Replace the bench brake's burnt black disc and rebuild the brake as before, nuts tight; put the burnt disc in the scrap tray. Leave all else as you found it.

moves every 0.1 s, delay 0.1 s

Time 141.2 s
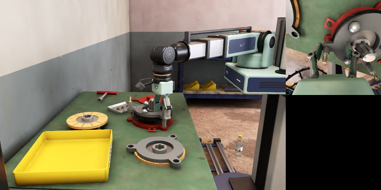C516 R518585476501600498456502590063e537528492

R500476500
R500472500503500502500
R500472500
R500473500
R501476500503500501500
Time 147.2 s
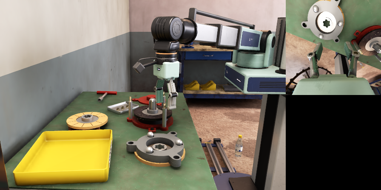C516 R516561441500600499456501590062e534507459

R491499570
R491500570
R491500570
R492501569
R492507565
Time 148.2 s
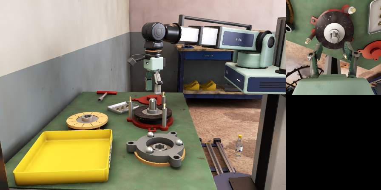C516 R510567493500600499456501590062e531512506

R500502500
hold
hold
R500508500
R500517500
R500528500
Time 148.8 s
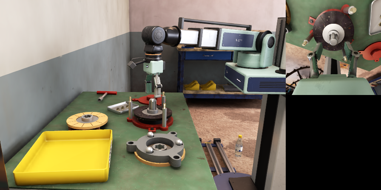C516 R510570493500600500456500590062e531516506

R500533500
R500532500
R500528500
R500520500
R501515500
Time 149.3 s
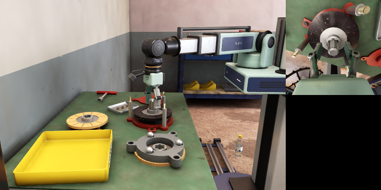C516 R510583493500600500456500590062e531526506

hold
R500504500
hold
R500500500500500500460
R500500500500500500460
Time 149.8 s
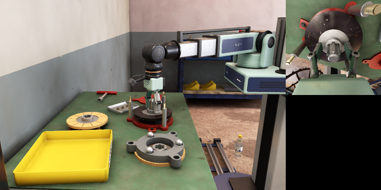C516 R510586493500600500456500590062e531528506

R500500500500500500460
R500500500500500500460
R500500500500500500490
R500500500500500500490
R500500500500500500490
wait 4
R500496500
R500490500
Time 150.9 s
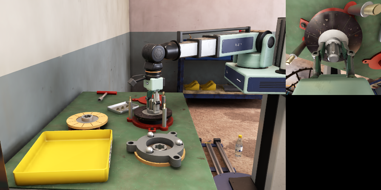C516 R510586493500600500456500590046e531528506

R500481500
R500474500
R500469500
R500468500
R500468500
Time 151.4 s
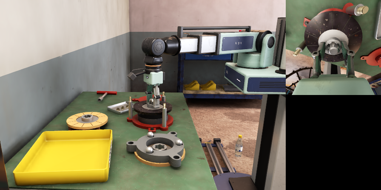C516 R510577493500600500456500590046e531520506

R500469500
R500469500
R499469499
R492470490
R482474479
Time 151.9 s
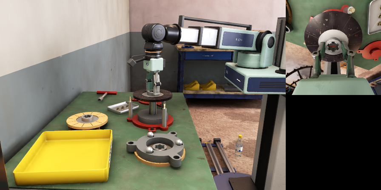C516 R509564493500600500456500590046e530509505

R469482465
R459491455
R454497448
R452499446
R453499446
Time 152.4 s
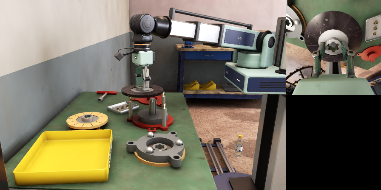C516 R497558478500600500456500590046e518505492

R453498447
R453498446
R453498446
R452499447
R453500447
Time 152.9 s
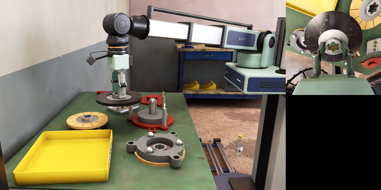C516 R474559453500600500456500590046e492504465

R453503447
R454507447
R455516449
R457526452
R464539459
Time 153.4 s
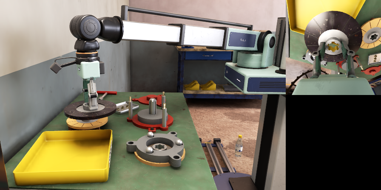C516 R456561432500600500456500590046e476506447

R471549467
R482557479
R489558488
R496548495
R499535499
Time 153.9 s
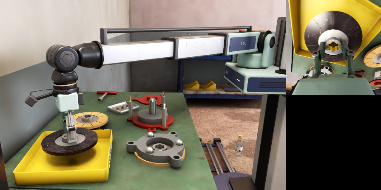C516 R444582419500600500456500590046e464525434

R500521500
R501513501
R500506500
hold
hold
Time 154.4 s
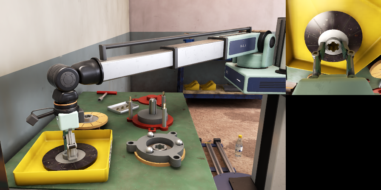C516 R444593419500600500456500590046e464535434

R500501500500500500516
hold
hold
hold
hold
